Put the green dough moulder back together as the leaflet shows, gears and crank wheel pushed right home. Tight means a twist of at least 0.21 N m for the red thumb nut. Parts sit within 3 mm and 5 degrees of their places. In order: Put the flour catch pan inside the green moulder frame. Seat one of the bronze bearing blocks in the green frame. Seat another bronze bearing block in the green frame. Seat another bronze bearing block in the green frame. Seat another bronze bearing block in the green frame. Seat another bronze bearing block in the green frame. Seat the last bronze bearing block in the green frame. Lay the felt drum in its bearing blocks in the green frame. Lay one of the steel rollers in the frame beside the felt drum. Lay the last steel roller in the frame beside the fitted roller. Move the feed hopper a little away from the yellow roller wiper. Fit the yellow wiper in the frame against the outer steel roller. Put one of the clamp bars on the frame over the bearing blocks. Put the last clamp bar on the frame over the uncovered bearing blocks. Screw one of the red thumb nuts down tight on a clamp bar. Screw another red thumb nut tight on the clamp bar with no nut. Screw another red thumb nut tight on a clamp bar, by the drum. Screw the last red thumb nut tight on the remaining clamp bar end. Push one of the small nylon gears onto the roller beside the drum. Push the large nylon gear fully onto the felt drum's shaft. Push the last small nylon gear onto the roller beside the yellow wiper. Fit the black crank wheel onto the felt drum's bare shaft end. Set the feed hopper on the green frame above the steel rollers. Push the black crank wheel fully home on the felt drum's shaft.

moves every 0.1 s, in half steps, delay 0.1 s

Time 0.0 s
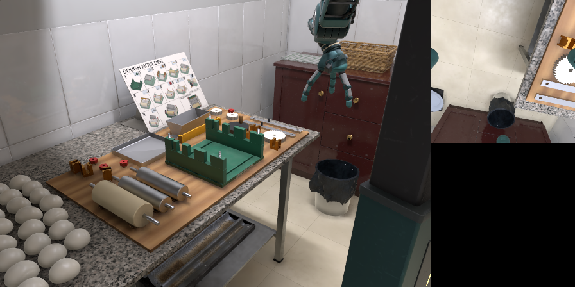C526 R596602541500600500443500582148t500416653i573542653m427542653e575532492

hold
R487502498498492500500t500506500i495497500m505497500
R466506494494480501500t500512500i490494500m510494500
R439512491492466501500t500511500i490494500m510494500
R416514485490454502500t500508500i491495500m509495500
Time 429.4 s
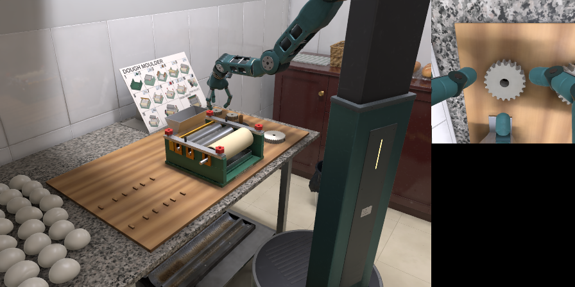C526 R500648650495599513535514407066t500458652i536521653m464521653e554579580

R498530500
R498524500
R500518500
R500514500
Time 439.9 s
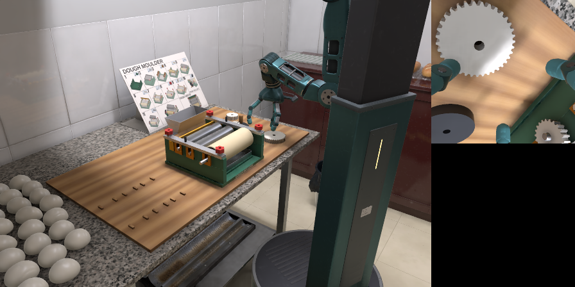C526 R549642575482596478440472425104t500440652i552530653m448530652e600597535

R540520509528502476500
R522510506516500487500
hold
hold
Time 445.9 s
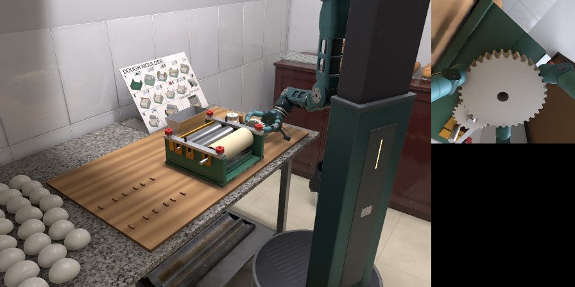C526 R536638552436501423513401488081t500451652i542525652m458524652e593597535

R494500491
R494500491
R492500489
R492500489
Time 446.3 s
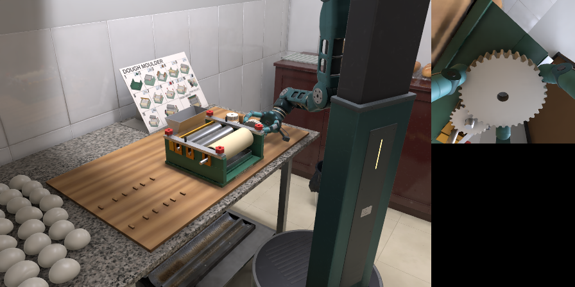C526 R534638550436501423513401488081t500451652i542525652m458524652e594597534

R494500491
R494500491
R492500491
R492500491
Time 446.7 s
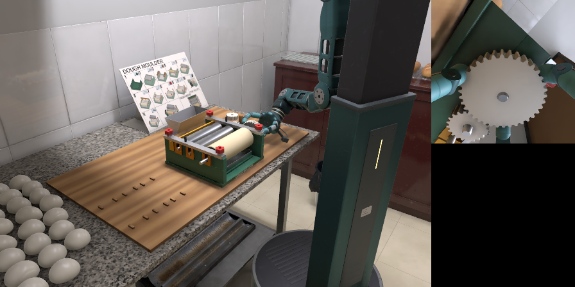C526 R533638548436501423513401488081t500451652i543525652m458524652e595597533

R494500491
R495500493
hold
R500500498
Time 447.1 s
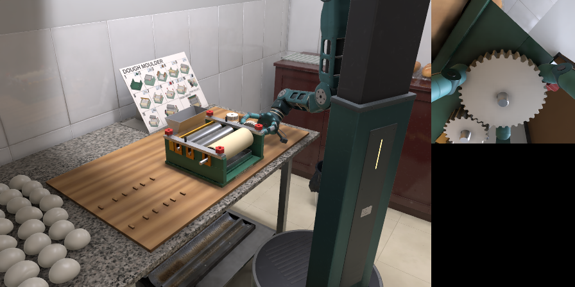C526 R532638547436501423513401488081t500451652i542525652m458524652e595597533

R500500500
hold
hold
Rt500515497i481489496m519489496
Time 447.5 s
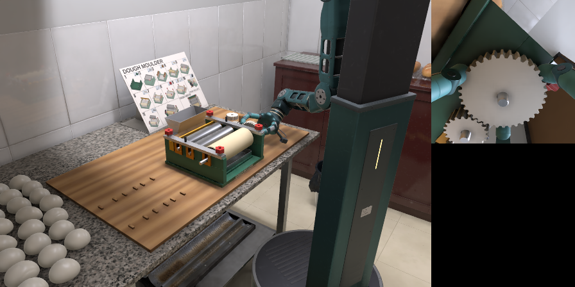C526 R532638547436501423513401488081t500451652i542525652m458524652e595597533

R500500500t500501500i500500501m500500501
Rt500499500i501500500m499500500
Rt500499500i501500500m499500500
Rt500498500i501501500m499501500
Rt500498500i502501500m498501500
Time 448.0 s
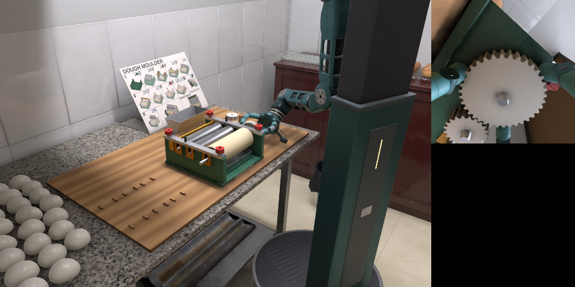C526 R532638547436501423513401489086t500448652i545526653m456526653e595597533

Rt500494500i505503500m494503500
Rt500496500i504502500m495503500
Rm497502500
hold
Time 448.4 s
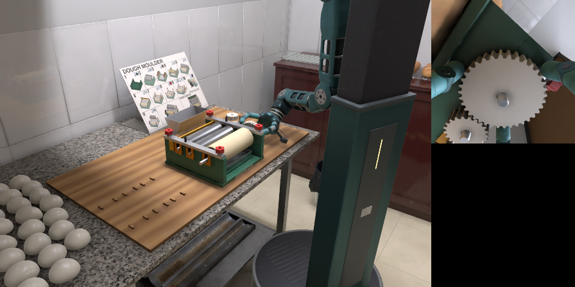C526 R532638547436501423513401488096t500443652i548528653m451528653e595597533

R503500504
R508500511
R514500518
R519500523
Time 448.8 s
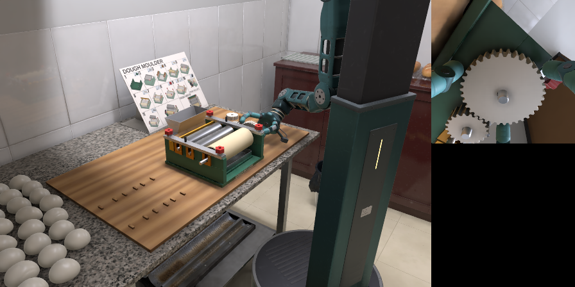C526 R533638548436501423513401488097t500443652i549528653m451528653e595597533

R519500523
R516500519
R510500512
hold
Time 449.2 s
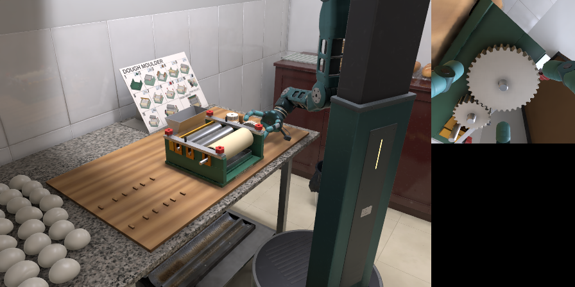C526 R537638553436501423513401488097t500443652i549528653m451528653e593597535

hold
hold
R500496522512494498500t500506500i495497500m504497500
R499492547523488494500t500512500i491495500m509495500
R500490573535484489500t500512500i490494500m510494500
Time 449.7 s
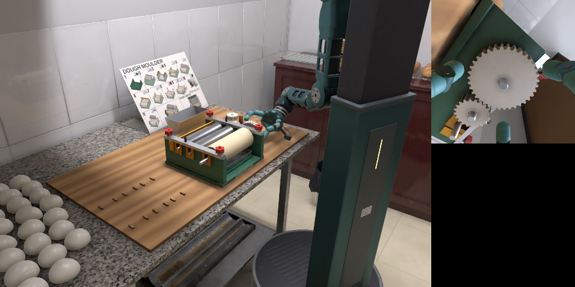C526 R537638555437504422512402486094t500445652i548528653m451528653e593598537

R499488590542482488500t500501500i499499500m502499500
R499484600550480484500t500507499i490494498m510494498
R499484602552478482500t500502500i498499500m502499500
R497488602554478482500i498499500m503499500
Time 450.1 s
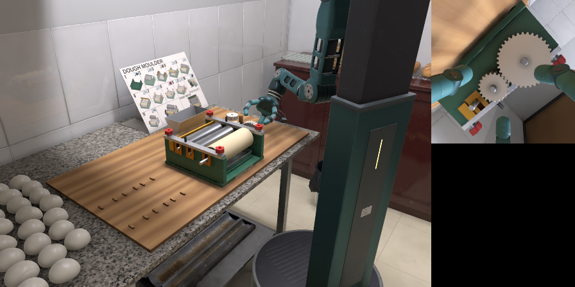C526 R537636573450533420507409458074t500454652i539523652m460523652e589597549

R493494601554478484500t500512498i486492497m514492497
R486500600554478484500t500501500i499499500m501499500
R482506597552478484500
R471514593552478486500
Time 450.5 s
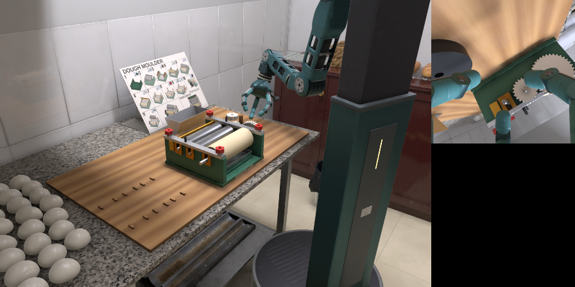C526 R536636598471571436507435424057t500462652i531518651m468518651e581594563

R460520591555476488500
R453524586555474488500
R449524583553472488500
R447524577551472490500
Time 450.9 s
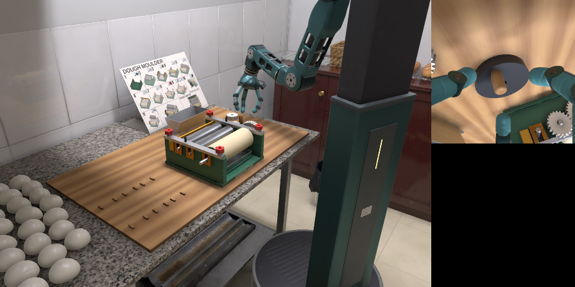C526 R529640616486591461516463409066t500458652i536521652m464521652e575592567

R449524573549474491500
R458520559541478492500
R469514542531482494500
R484508521518490499500
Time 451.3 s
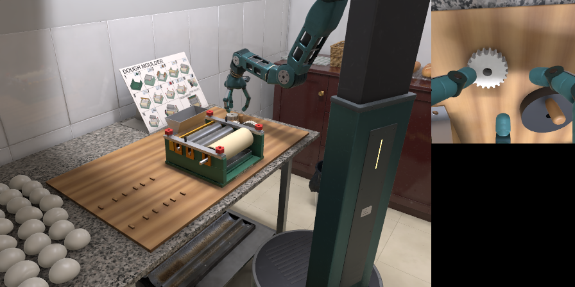C526 R519645632499600492533493406066t500458652i536521652m464521652e568590569

R495506505508498500500
hold
hold
R500508500
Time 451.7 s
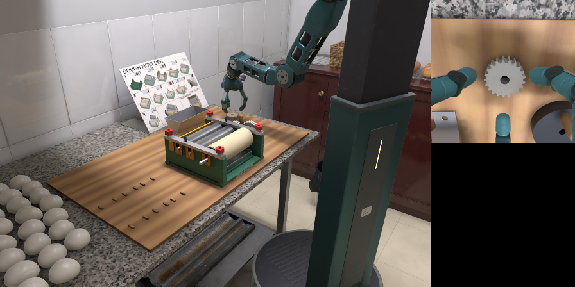C526 R517646635500600501537500407066t500458652i536521652m464521652e567589569

R502516500
R502524500
R502528498
R502526498
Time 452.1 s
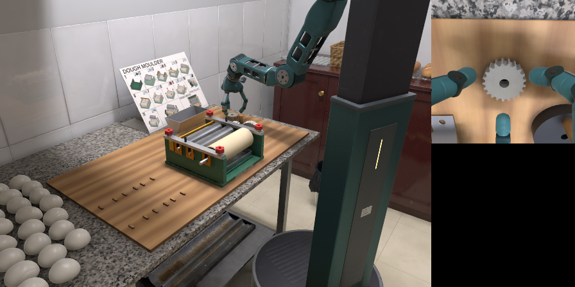C526 R517649635500600500536500407066t500458652i536521652m464521652e567590569

R502524500
R500520500
R498512500
R500506500
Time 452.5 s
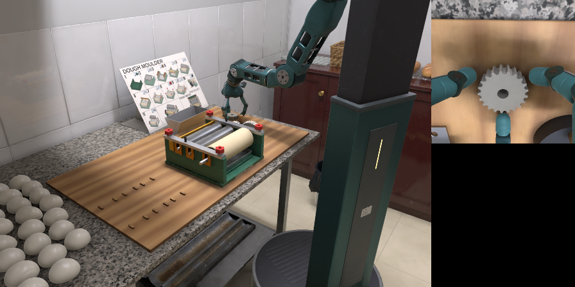C526 R518654635500600500536500407066t500458652i536521652m464521652e567589569

hold
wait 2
Rt500502500i498499500m502499500
Rt500505500i496498500m504498500
hold
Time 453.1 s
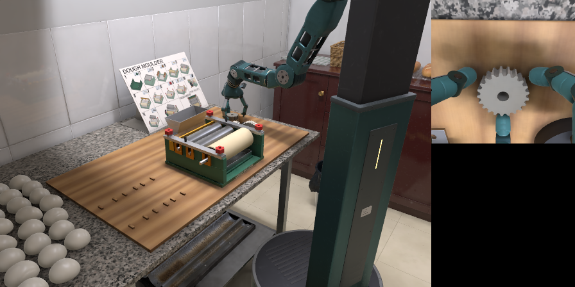C526 R518655635500600500536500407064t500459652i535520652m465520652e567590569

Rt500504500i496498500m504498500
Rt500504500i496498500m504498500
Rt500504500i496498500m504498500
Rt500504500i496498500m504498500
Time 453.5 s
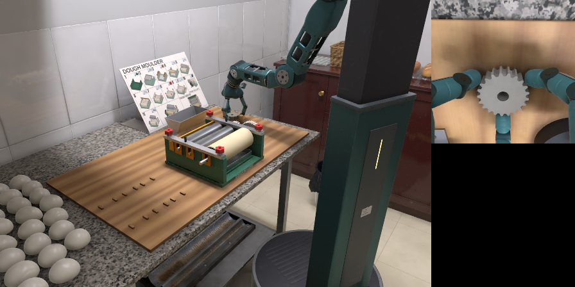C526 R518655635500600500536500407054t500464652i531518652m469518652e567590569

Rt500504500i496498500m504498500
Rt500501500i499500500m504498500
Rt500504499i494497498m506497498
Rt500515495i481489492m518489492
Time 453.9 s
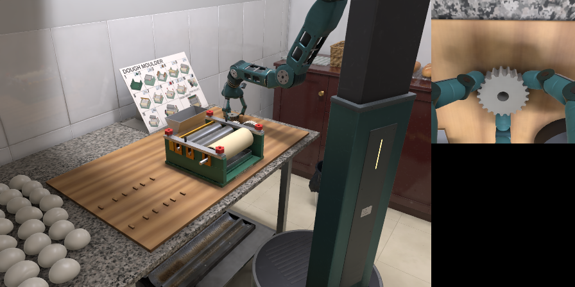C526 R518655635500600500536500407048t500467652i528516653m472516653e567590569

Rt500525490i470483484m529483484
R500498500498502500500t500527488i468481482m531482482
R500486500t500526488
R500474498498502500500
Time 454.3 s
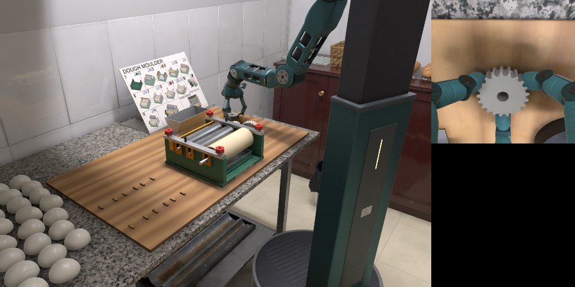C526 R518654635500600500536500407044t500469652i526515652m474515651e567589569

R497460486490506500500
R495452472478512500500
R493446454463522499500
R492450438453530499500
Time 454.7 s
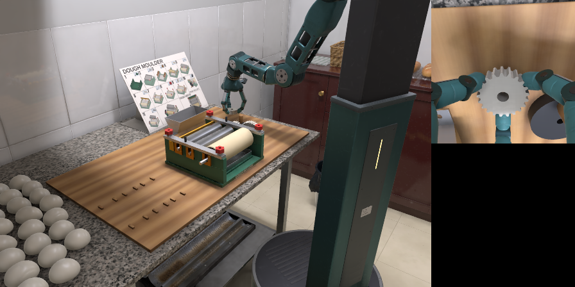C526 R517646630499599489530490405043t500470652i526515652m474515651e567589570

R491454429445534498500
R489462423441536499500
R489470419439538499500
R487476419436538498500
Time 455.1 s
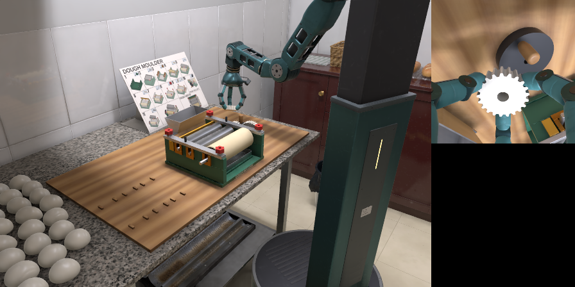C526 R514636611490585448503448415043t500470652i526515652m474515651e563585576

R487480419436536498500
R487484421438536497500
R491490422438538497500
R494492426438538497500
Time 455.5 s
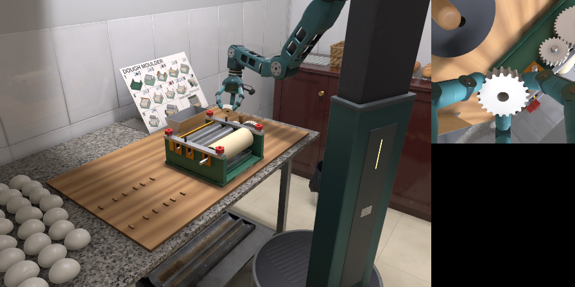C526 R511632596476560424485420442043t500470652i526515652m474515651e563584578

R499498433436536496500
R507508442438536495500
R513522449442538497500
R518530456449536498500
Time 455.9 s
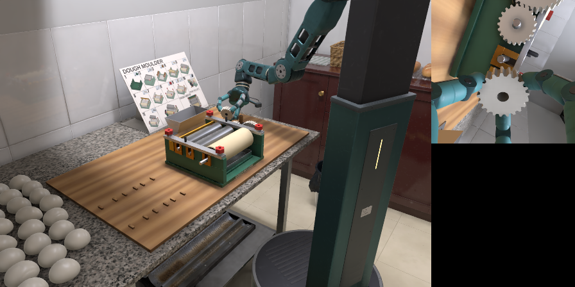C526 R511632581451519415472404494043t500470652i526515652m474515651e570588575

R518532464457530500500
R516530475469524500500
R508518486484514499500
hold
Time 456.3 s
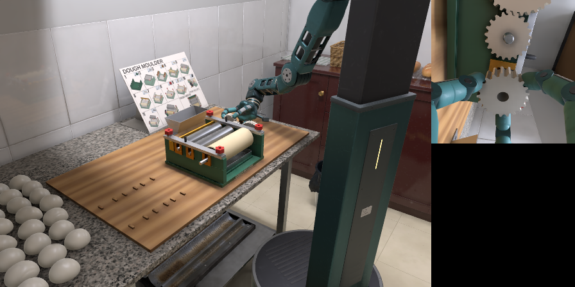C526 R514637575436499423474406522043t500470652i526515652m474515651e574590573

hold
R500500500
R500502498502498500500
R497502494
R495502493502498500500
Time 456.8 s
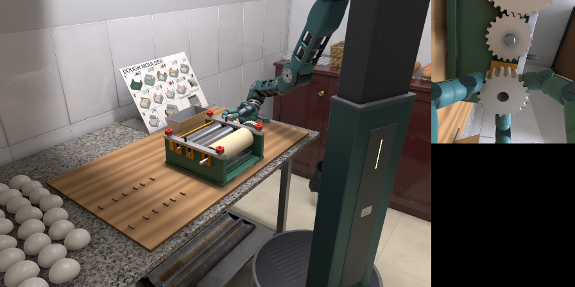C526 R514638575437500423473406522043t500470652i526515652m474515651e574590573

R494500491
R494500491500498498500
R494500491
R492500491
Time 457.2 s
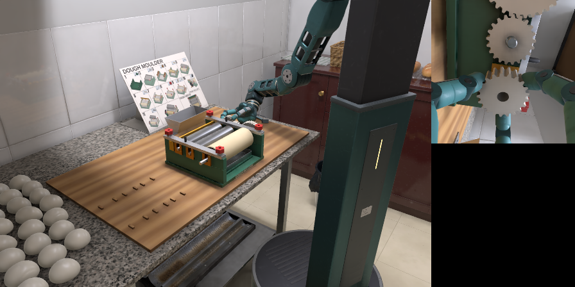C526 R512638573438501422472406521043t500470652i526515652m474515651e573590572

R492500491
R494500491
R494500491
R494500491
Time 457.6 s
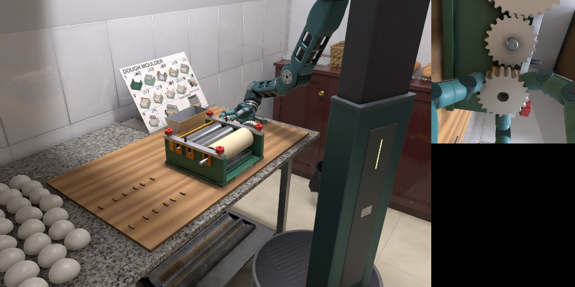C526 R511638571438501422472406521043t500470652i526515652m474515651e573590571

R494500491
R492500491
R492500491
R494500491
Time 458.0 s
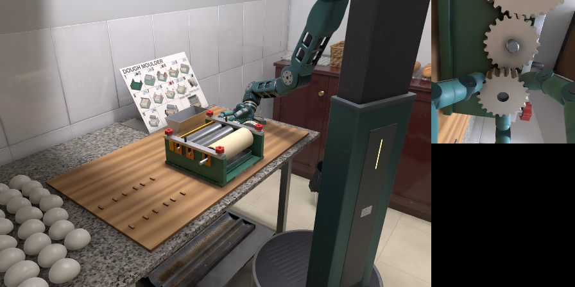C526 R510638570438501422472406521043t500470652i526515652m474515651e573591569

R494500491
R494500491
R494500491
R494500491i469481482
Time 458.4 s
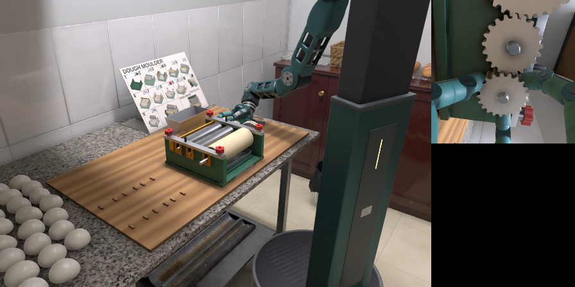C526 R508638568438501422472406521043t500470652i526515652m474515651e573591568

R495500493
R500500500
R503500504
R503500504
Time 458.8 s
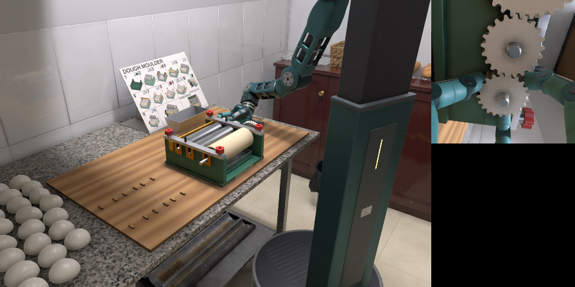C526 R508638567438501422472406521043t500470652i526515652m474515651e573591568

hold
hold
Ri469481482
Ri469481482
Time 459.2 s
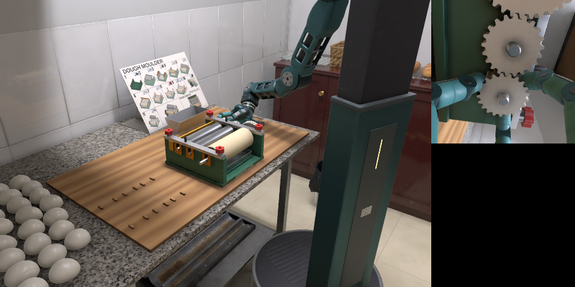C526 R508638567438501422472406521043t500470652i526515652m474515651e573591568

Ri469481482
R502500500i469481482
Ri469481482
Ri469481482
Ri469481482
Rt500519492i476485487m524487488
Rt500507498i491494497m509495497
Rt500499500i500500501m500500501
Rt500499500i501500500m499500500
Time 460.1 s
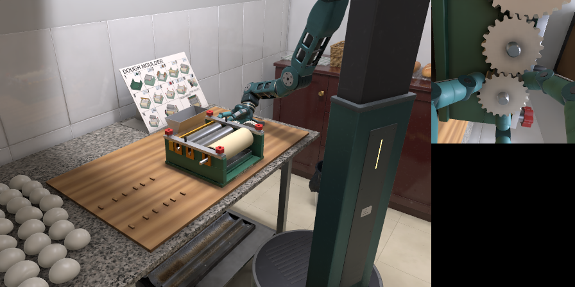C526 R508638567438501422472406521045t500469652i527516652m473515652e573591568

R500500500t500499500i501501500m499501500
Rt500498499i501501499m499501499
Rt500496499i503502499m497501499
Rt500497500
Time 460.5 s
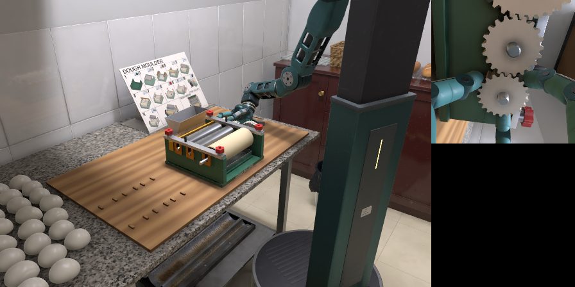C526 R508638567438501422472406521051t500465651i529517652m471517652e573591568

Ri502501500m498501500
Rt500499501i502501501m498501501
R500500502
R505500507t500499501
R510500512t500499500
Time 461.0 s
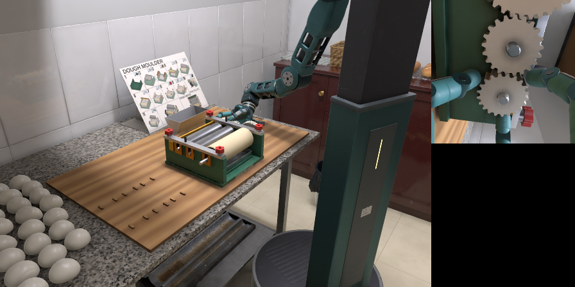C526 R508638568438501422472406521057t500463652i532519653m468518652e573591568

R516500519
R519500525m499500500
R519500523
R513498516
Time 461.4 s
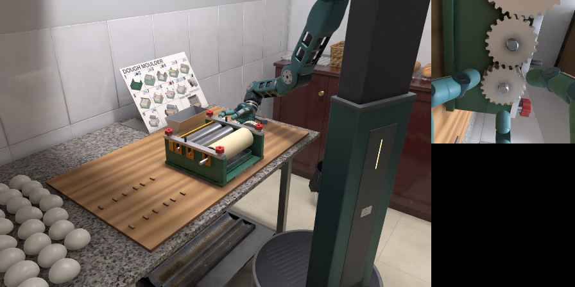C526 R512638572438501422472406521058t500462652i532519653m468519652e573590571

R508500509
hold
R500500500
hold
Rt500497500i503502500m497502500
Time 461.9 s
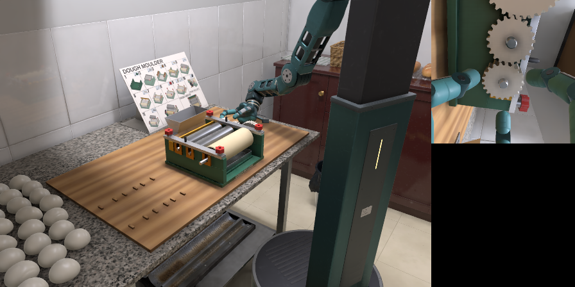C526 R513638574438501422472406521058t500462652i532519653m467519652e574590572

R501496504491510496500t500491500i508504500m493504500
R503492507480520492500t500487500i512507500m488507500
R506486511471532485500t500484500i514508500m486508500
R509482515462540481500t500483500i515509500m484509500
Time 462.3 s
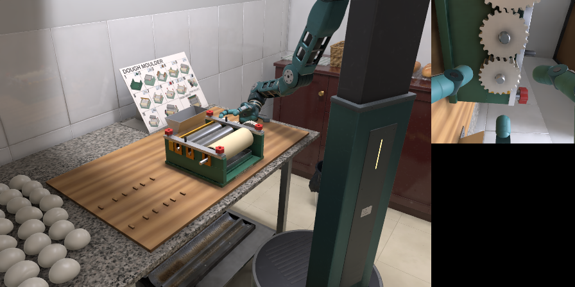C526 R513636575428496431470412536085t500449652i544525653m456525653e577591570

R510482519455544480500t500483500i516509500m484509500
R508482521452546481500t500483500i516509500m484509500
R508482521450544481500
R510484519447542479500
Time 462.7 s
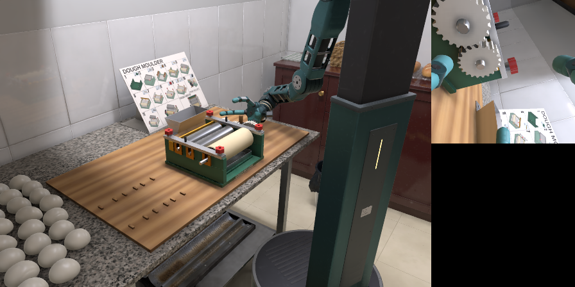C526 R514632580410490457475431568125t500429653i561535653m439535653e582594564

R508486519445540480500t500498500
R506488519445538478500
R504490520443532476500
R502492520440526475500
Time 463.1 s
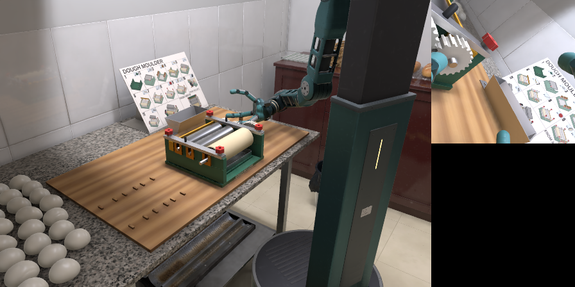C526 R516629585401495488490467594132t500425653i564537653m436537653e588597553

R498494523438520475500
R496494523436516473500
R497494525436512472500
R498496523438508471500
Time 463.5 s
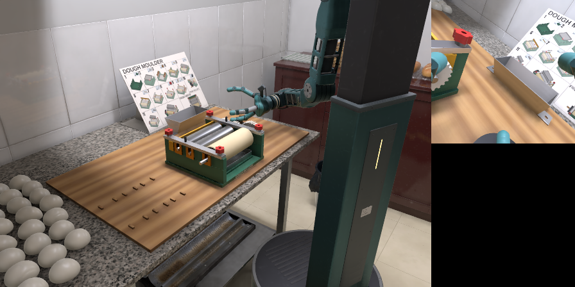C526 R515628590401513501502514599132t500425653i564537653m436537653e589597549

R500498522438508471500
R502500522437508469500
R504504520437510469500
R505508517437510469500
